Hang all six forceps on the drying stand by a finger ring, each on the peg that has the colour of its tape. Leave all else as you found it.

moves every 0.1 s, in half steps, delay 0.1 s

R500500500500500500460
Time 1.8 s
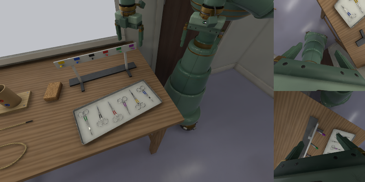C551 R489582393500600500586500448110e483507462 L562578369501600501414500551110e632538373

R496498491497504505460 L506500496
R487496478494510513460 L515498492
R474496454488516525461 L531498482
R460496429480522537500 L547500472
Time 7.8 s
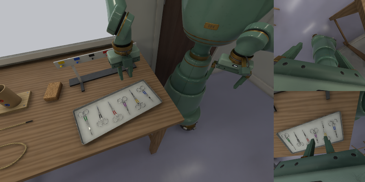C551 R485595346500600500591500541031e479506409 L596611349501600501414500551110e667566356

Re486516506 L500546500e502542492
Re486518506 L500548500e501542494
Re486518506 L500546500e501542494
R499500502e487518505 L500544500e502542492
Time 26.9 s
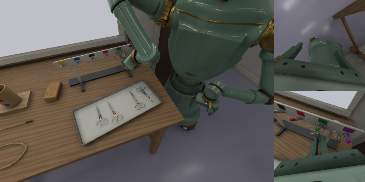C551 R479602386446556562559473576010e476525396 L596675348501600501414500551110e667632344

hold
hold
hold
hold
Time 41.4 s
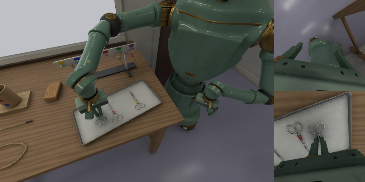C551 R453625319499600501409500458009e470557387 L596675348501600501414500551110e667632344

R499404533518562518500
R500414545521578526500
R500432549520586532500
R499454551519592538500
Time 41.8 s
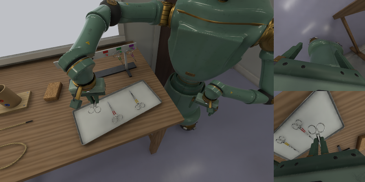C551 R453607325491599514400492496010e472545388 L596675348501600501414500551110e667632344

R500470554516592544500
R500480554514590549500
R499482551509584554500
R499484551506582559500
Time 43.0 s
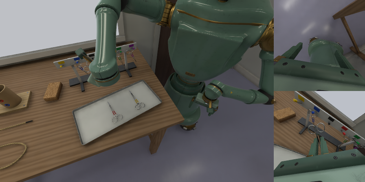C551 R452594357458558570552452571009e479533385 L596675348501600501414500551110e667632344

R497498514497516530500
R499498506498508513500
R500500504499504506500
hold
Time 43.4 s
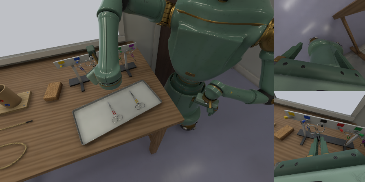C551 R451594361455549575572470562010e480534384 L596675348501600501414500551110e667632344

hold
hold
R499502506501500498500
R495506515
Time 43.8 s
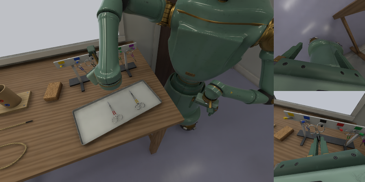C551 R451594361455548576573471562010e480534383 L596675348501600501414500551110e667632344

R490514529
R486522538
R484528541
R485530539501502498500e467522535
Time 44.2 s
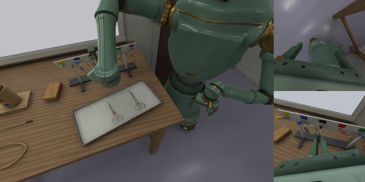C551 R448598367456548576573470562010e477535387 L596675348501600501414500551110e667632344

R488526532e474520525
R492520521
R497510510
hold
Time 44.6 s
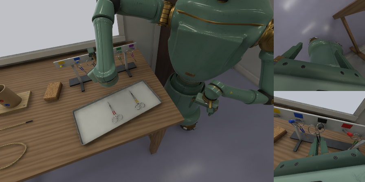C551 R446603373457548576573469561010e472538392 L596675348501600501414500551110e667632344

hold
hold
R502498501500500500521
hold
hold
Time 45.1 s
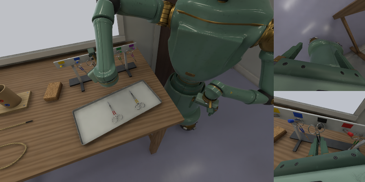C551 R446603373457548576573469561018e471539393 L596675348501600501414500551110e667632344

hold
hold
hold
R504500493
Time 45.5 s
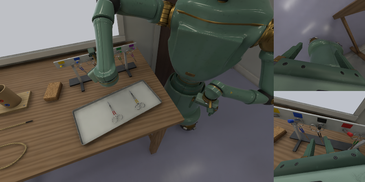C551 R446603373457548576573469561031e471538393 L596675348501600501414500551110e667632344

R506500483498498499500
R515500465500494491500
R522502451504488479500
R526506444506476461500
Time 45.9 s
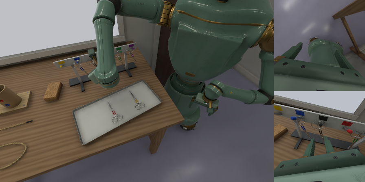C551 R448603369457549575571467562031e473539390 L596675348501600501414500551110e667632344

R526512444506464443500
R525514445509452428500
R527516446508442421500
R527516446505434422500
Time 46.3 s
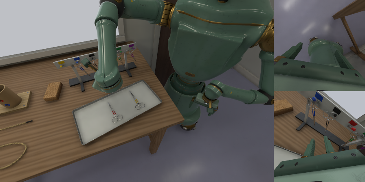C551 R453605357461562568537443573031e476540385 L596675348501600501414500551110e667632344

R527516446502428423500
R527516446500424428500
R528518444498420432500
R528518444495416437500
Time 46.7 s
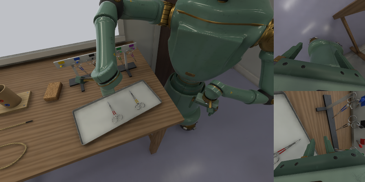C551 R458609346470581551465441572031e475541386 L596675348501600501414500551110e667632344

R527518446493412443500
R526518444488408447500
R526522444486408453500
R526530448483406458500
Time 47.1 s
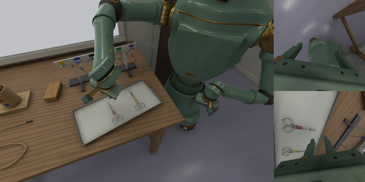C551 R464613334482593531410471533031e473544387 L596675348501600501414500551110e667632344

R523536453480404463500
R517536466478414471500
R512534477478424478500
R505524489483446485500
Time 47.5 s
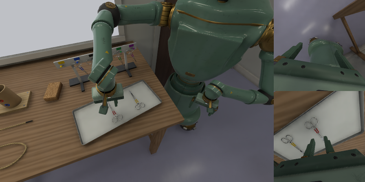C551 R468620324494599510404497471031e470550389 L596675348501600501414500551110e667632344

R502514496490468493500
R502506501495486497500
R502502501496494498500
R499500502498498499500
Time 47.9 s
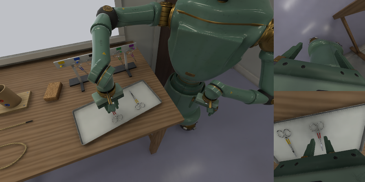C551 R469623323500600500416500446031e467554393 L596675348501600501414500551110e667632344

hold
hold
R499514502502502501500
R499528502502504501500
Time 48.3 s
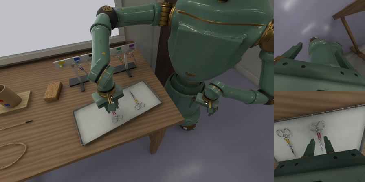C551 R469624323500600499416500445031e467554393 L596675348501600501414500551110e667632344

R500534500
R500524500
R502512501
hold
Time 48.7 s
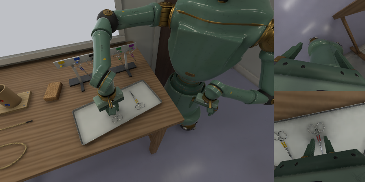C551 R469629323500600500415500447031e467557392 L596675348501600501414500551110e667632344

hold
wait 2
R500500500500500500470
hold
hold
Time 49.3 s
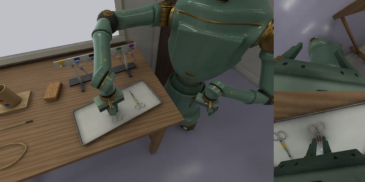C551 R469630323500600500416500447010e467557392 L596675348501600501414500551110e667632344

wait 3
R500490500
R501476503499502502500
R501450507503510504500
R501428516505522507500
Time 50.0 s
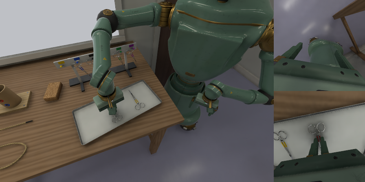C551 R469628323499600500415500447010e467556393 L596676348501600501414500551110e667632344

R501410530510544516500
R501402543513566524500
R503414553514582534500
R503430562513594542500
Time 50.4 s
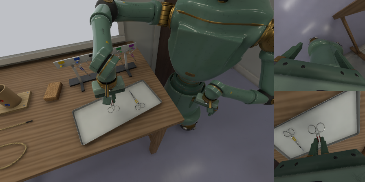C551 R469611328490599507404493473010e468545395 L596675348501600501414500551110e667632344

R501452565506598550500
R501468565502596555500
R501478565497592561500e516476490
R504482564491588563500
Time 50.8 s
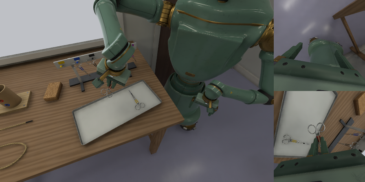C551 R469600341470591527415461536010e472535395 L596675348501600501414500551110e667632344

R503482566484584568500
R501484565482580572500
R498484566478574576500
R498486568474570579500
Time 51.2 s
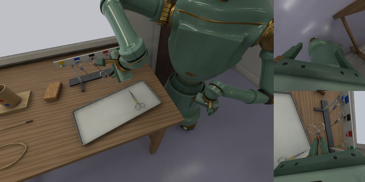C551 R470597354451575544476440576010e474531394 L596676348501600501414500551110e667632344

R497488561472558575500e521482486
R495490547474546565500e527478482
R495494529481532547500e522486482
R496496516488520530500
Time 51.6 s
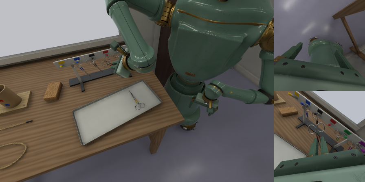C551 R469594366438554556539459582010e478527391 L596675348501600501414500551110e667632344

R498498508495508515500
R501500503499502506500
hold
hold
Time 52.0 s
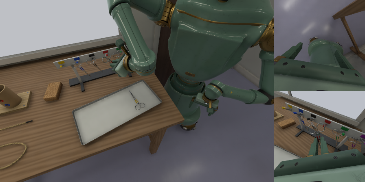C551 R469594368435548560552470580010e480526389 L596675348501600501414500551110e667632344

hold
R496500509
R492504516498500499500
R488514530
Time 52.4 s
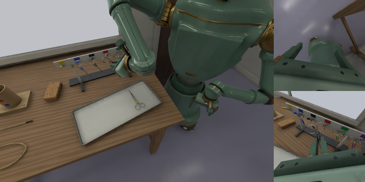C551 R468594369436548560552469580010e480526390 L596675348501600501414500551110e667632344

R486522538
R483528543
R484528541
R488524532
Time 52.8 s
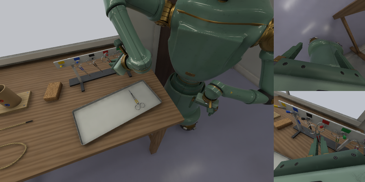C551 R465598375436548559551470580010e475529395 L596675348501600501414500551110e667632344

R494518521
R497510510
hold
hold
